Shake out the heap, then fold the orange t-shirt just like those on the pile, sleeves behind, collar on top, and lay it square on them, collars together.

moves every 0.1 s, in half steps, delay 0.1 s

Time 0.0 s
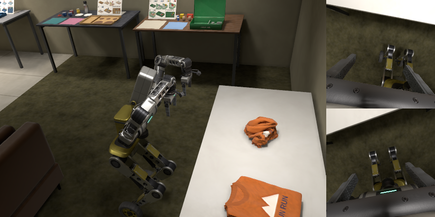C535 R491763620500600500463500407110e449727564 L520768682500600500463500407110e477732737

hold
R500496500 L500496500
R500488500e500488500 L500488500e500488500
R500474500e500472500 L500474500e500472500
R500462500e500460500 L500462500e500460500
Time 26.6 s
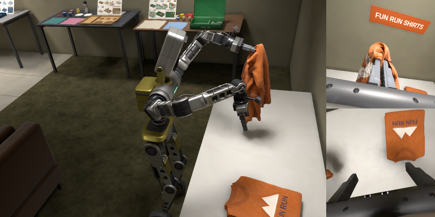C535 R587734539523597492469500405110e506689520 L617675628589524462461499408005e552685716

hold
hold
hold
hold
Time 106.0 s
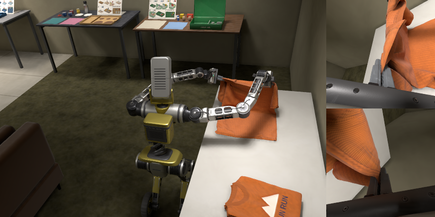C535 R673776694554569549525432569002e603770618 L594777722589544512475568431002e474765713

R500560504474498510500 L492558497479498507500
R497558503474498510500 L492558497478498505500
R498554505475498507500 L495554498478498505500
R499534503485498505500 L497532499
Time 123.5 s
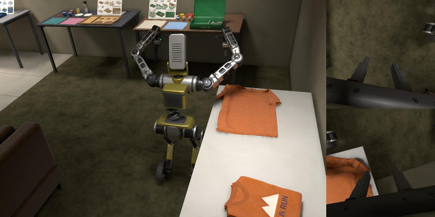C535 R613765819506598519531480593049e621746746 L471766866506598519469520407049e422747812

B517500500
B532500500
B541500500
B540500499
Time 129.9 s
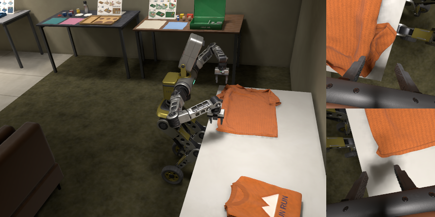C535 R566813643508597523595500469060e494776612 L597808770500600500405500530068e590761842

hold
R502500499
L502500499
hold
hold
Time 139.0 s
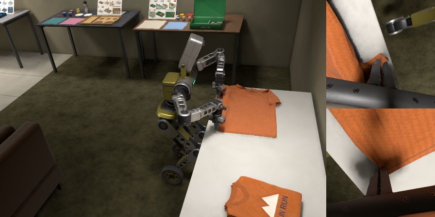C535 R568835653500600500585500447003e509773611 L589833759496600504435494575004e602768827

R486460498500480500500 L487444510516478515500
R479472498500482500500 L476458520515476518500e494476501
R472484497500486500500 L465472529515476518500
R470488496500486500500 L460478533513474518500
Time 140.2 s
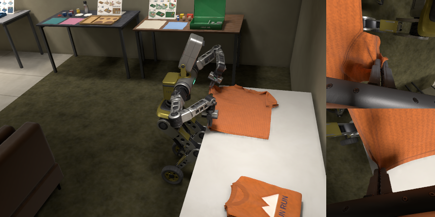C535 R556825652500600500595500469003e496775611 L574818771465592517418461541004e597764834

L500500500
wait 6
R505508498 L497518503502500504500
R512516497 L494534505502500505500
R515518495 L494540505502500505500
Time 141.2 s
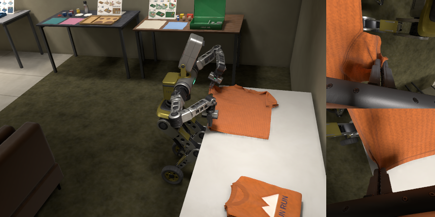C535 R557827651500600500595500469003e497775611 L573821772464591518418459541004e598766834

R515518495 L494540505504500505500e507512492
R517522494 L494538505504500505500
R519526494 L494536505503498507500
R519528494 L494534505503498507500
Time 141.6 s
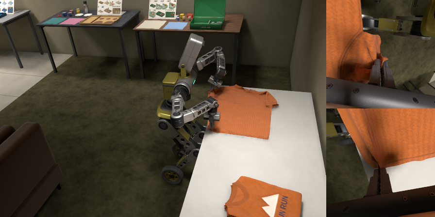C535 R560831650500600500595500469003e500775611 L572829773460589520420455540004e599769833

R517526494 L494532505502500505500
R511516495 L496520502
hold
hold
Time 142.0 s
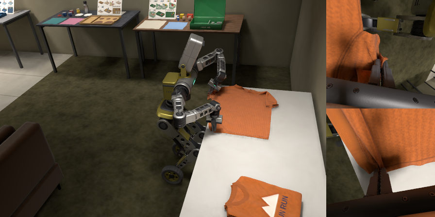C535 R564835649500600500595500469003e502776611 L571834773457588521421452540004e600771832

hold
R500502500500500500530 L500500500501500502529
hold
R500500500
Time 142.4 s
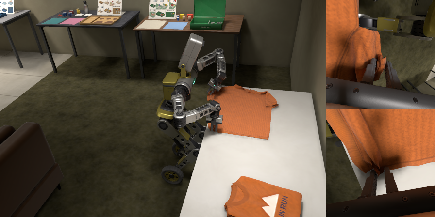C535 R563836649500600500595500469033e502776611 L571834773457588521422452539033e600772832

hold
hold
hold
R500496500 L503494501499500498500
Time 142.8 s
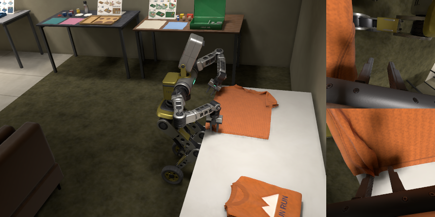C535 R563836649500600500595500469033e502776611 L571834773457588521422452539033e600772832

R503472497 L511466506498498495500
R507444492 L520436511495496489500
R509430491 L525420513494496487500
R507430492e505476502 L525420513495496489500e469466527
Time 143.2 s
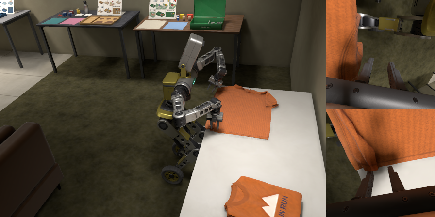C535 R565826648500600500595500469033e502774611 L575823775462591518418458539033e596767837

R507432492 L527420512495496489500
R511432491 L530422513495496489500
R523436487 L550432513496496486500
R536440484499500498500 L573442511496496486500
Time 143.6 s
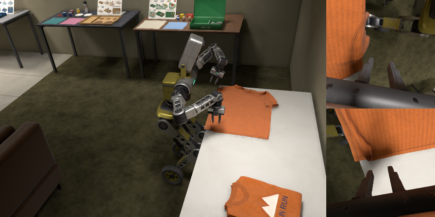C535 R568811646500600500595500469033e505769612 L582806778471595513413468538033e590762842

R542442481 L584448510496496486500
R542442481 L584450510496496486500
R544442480499500498500 L582450511495496485500e498484496
R544442480 L584450510495496485500e499480494
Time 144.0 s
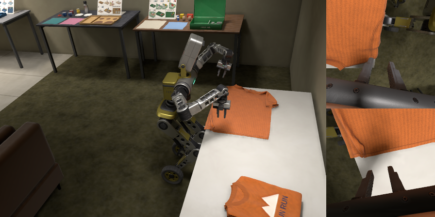C535 R577798642501600500595499469033e513763613 L600795780480598508409478536033e589760842

R542442481497500499500 L584448510495496485500e500474489
R542442481498500496500 L584448510494498487500e496464486
R542442481498500496500 L582448511495498485500e491452484
R542442481 L582448511495496485500e494456481
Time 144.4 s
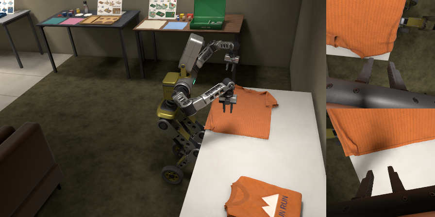C535 R586785638503600499595497469033e521757617 L618783783490599504407489535033e589752839

R543442483499500498500e532454527 L584448510495496485500e497460475
R543442483e526444532 L585450512495496485500e500462471
R542440481498500496500e527446536 L582448511495496485500e505468467
R540446482e530456537 L577452509495496485500
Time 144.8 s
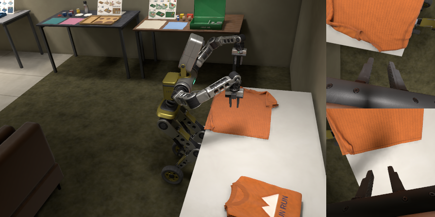C535 R595772634504600499595496469033e528746623 L636772785500600500405500532033e589744832

R526468488e520474524 L551470506
hold
hold
hold
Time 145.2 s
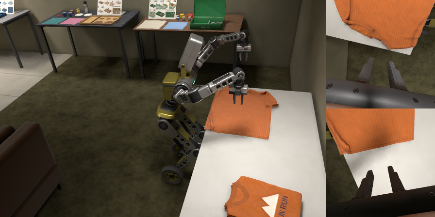C535 R598768632504600499595495469033e530743627 L643768786504600499405504531033e590742829

R500500500
hold
hold
B502500500
B511500500
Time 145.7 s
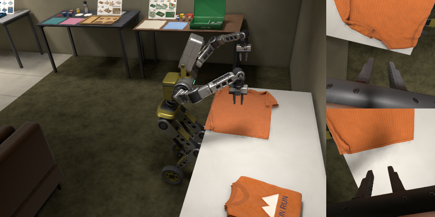C535 R598768632505600499595495469033e530743626 L643768786505600499405505531033e590742829

B526500500
L504502498500500500500 B540500500
B545500501
B539500501
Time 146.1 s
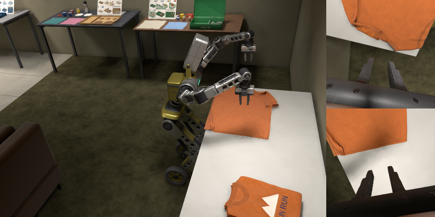C535 R613768628505600499595495469033e544743622 L657768781505600499405505531033e604742825

R498498501 B525500500
hold
hold
hold
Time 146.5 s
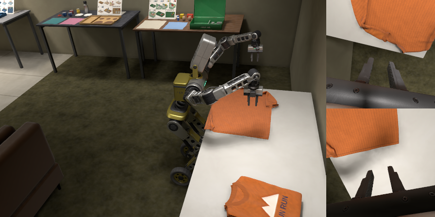C535 R619768626504600499595495469033e551743620 L663768779505600499405505531033e610742823

hold
hold
hold
R516528497500500500522 L510526469500500500513
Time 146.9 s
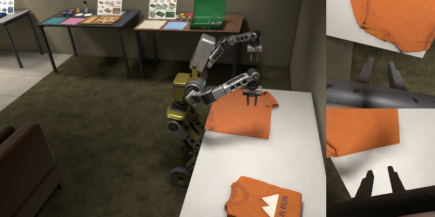C535 R618768626505600499595495469033e550743620 L663768780505600499405505531033e610742823

R533556491501500502500 L519552436501500502500
R541570488 L524566421
R540566491501500502500 L521564425501500502500
R538564492 L520562427e529508452
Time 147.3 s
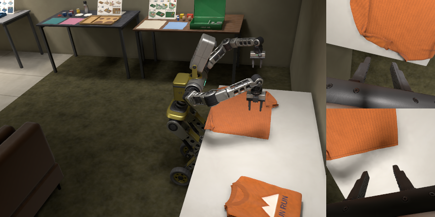C535 R626781624503600499595497469055e556748620 L667781765503600500405503531046e617745815

R542564490 L523562426e529508447
R539566489501500502500 L523562424499500503500e531514442
R540566491 L522562427
R540566491 L522562427
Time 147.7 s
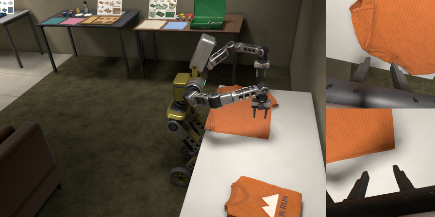C535 R635795622502600500595498469055e563753621 L672794749502600499405502531046e623748802

R540564491500500500500e535524515 L522562427500500500500
R539564489501500502500e538524520 L522562427501500502500
R540564491 L523562426
R540566491 L523562426
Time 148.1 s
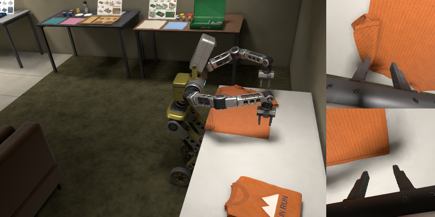C535 R643810620501600500595499469055e571760625 L677808732500600500405500531046e628755786

R536560492500500500500 L520558432500500500500
R522536495 L511536457
R508512499
L500498500
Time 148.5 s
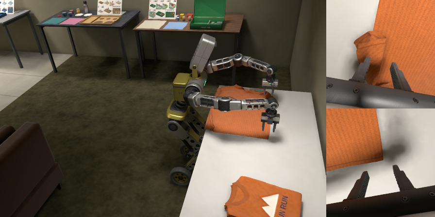C535 R649818619501600500595500469055e577765628 L680816723500600500405500531046e630761775

hold
R500504500 L501504497
R499520507 L499522487
R500542515 L495546478e503514481
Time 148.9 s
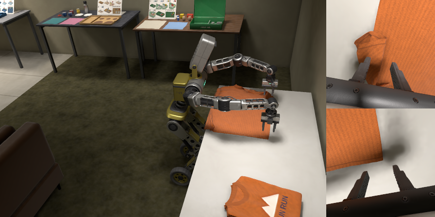C535 R648820619501600500595499469055e576765628 L679818722500600500405500531046e630762774

R502552519 L494558472
R502550519 L494556472
R501546513 L496548482
R501542506 L499540494
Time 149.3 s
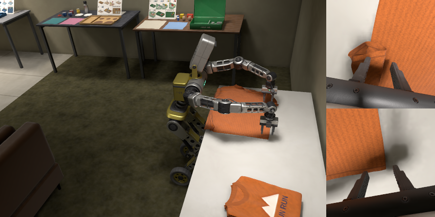C535 R649831623501600500595499469055e577770627 L678829716500600500405500531046e630767770

R501540502e505512502 L499536498
R500538500 L499534498
R500524500 L500520500
L500506500
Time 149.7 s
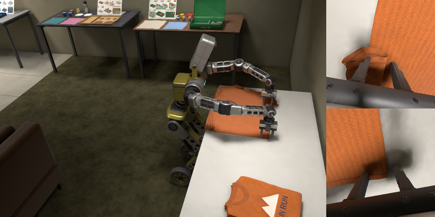C535 R649837623501600500595499469055e577772627 L678836716500600500405500531046e631770770

R500504500
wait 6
R500504500500500500460 L498502501500500500490
R500504500500500500460 L498502501500500500490
R500504500500500500460 L500500500501500502490
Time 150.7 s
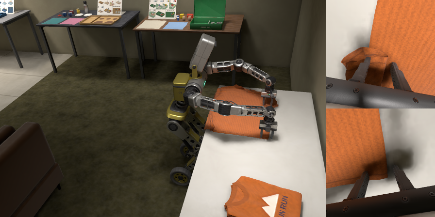C535 R649838623500600500595500469029e577772627 L678836716501600500405501531036e631770770

R502504499500500500492 L502500499501500502490
R499504498500500500495 L500502500500500500490
L500502500500500500490
L500500500500500500490
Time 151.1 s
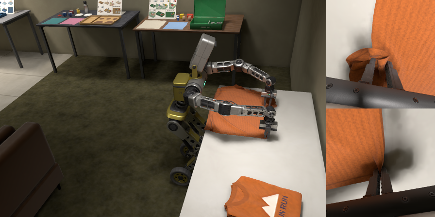C535 R649838623500600500595500469003e577772627 L678836716500600500405500531016e631770770

L499500498500500500492
L500500500500500500493
hold
L502502499500500500495
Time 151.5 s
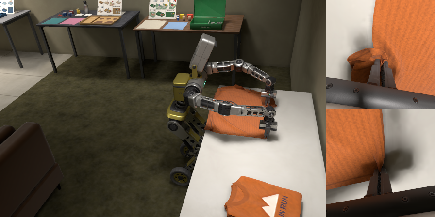C535 R649838623501600500595500469003e577772627 L678836716500600500405500531006e631770770

hold
hold
hold
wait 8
R501496497499500498500 L508482503498500496500
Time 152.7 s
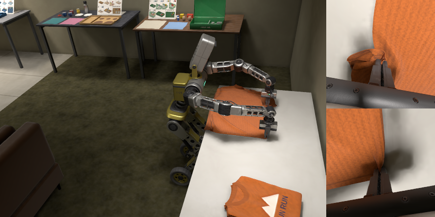C535 R649838623501600500595499469003e577772627 L678836716500600500405500531002e631771770

R505488496498500495500 L517462503498500490500
R506480495496500491500 L522452505496500486500
R505478496496500491500 L521452504496500486500e496468515
R505480496498500490500 L521452504494500487500e496468515
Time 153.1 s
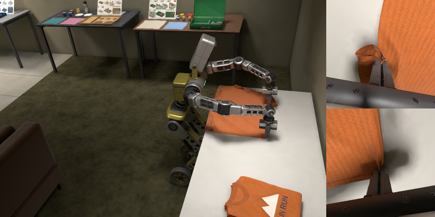C535 R650834622506600498595494469003e575770625 L682827717509600498405509531002e631765773

R505482496499500492500 L520456504495500489500e495472513
R504488498 L512472503499500492500e497484508
R502496499499500498500
hold
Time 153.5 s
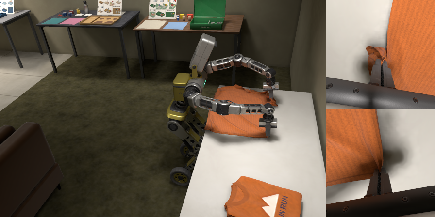C535 R651832622510599497595490469003e574769624 L685820718515599496406515531002e630761775

L500502500
hold
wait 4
R500502500 L526496510497496488500
L552490523493492475500
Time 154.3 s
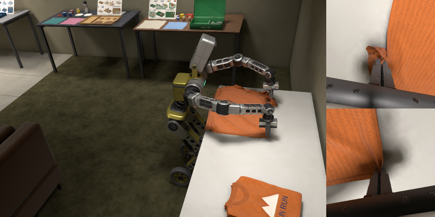C535 R651832622510599497595490469003e573769624 L687820718518598495406518530002e630761775

R499502498 L562486529490492469500
L561484527490492469500
R499502498 L563484527490492469500
L562486529493490470500e497492523
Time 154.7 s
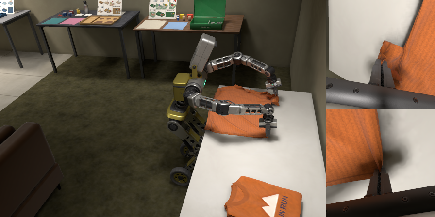C535 R650832622510599497595490469003e573769624 L700817724540591491411541522002e630760783

R500502500 L555498534494492472500e498494525
R499502498 L549508539495494474500
L547514545496494476500
R499502498 L547514545496492477500
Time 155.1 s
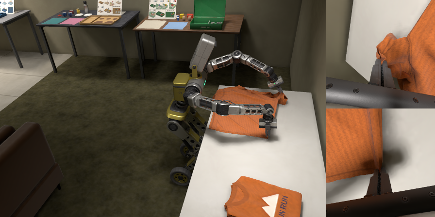C535 R650832622510599497595490469003e573769624 L711818732557582489420558515002e630760789

L547512545496492477500
R500504496 L547514547498492477500e503522525
L548514548497492475500e505526522
R497504493 L546512547498492477500e503524521
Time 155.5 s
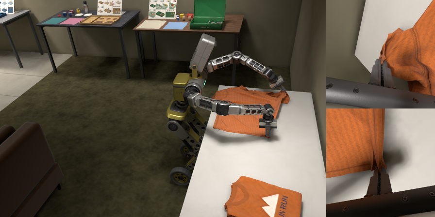C535 R651833622510599498595490470003e573770624 L721821741570571490430571510002e631764794

L531506534500494485500e502520514
hold
hold
hold
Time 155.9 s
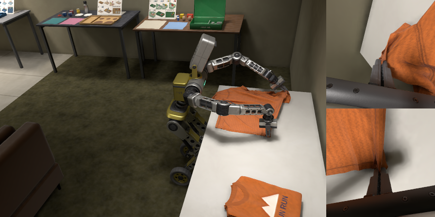C535 R651833623511599499595489470003e573770624 L723822743574566489434575508002e631767796

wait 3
R501504493 L507508501504502500500
R505504498 L508520488503508503500
R509506500 L506526480503512503500
R510504502 L505526476503514503500
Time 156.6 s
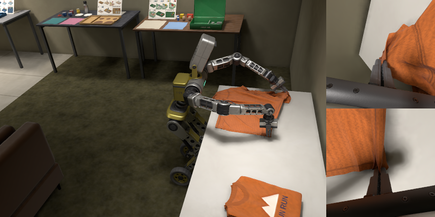C535 R652833623510599498595490470003e575770625 L724825740572568485434574512002e632769794

R511504506 L503524472503516503500
R511502504 L503524472503516503500
R506502504 L503516481501510502500
hold
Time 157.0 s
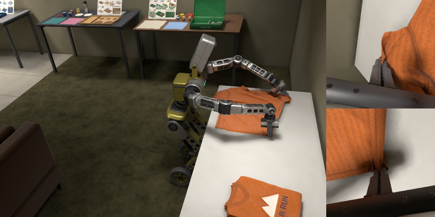C535 R655834625510599497595490470003e578771628 L724830734569569478434572521002e633774790

hold
hold
L500500500503500501525
hold
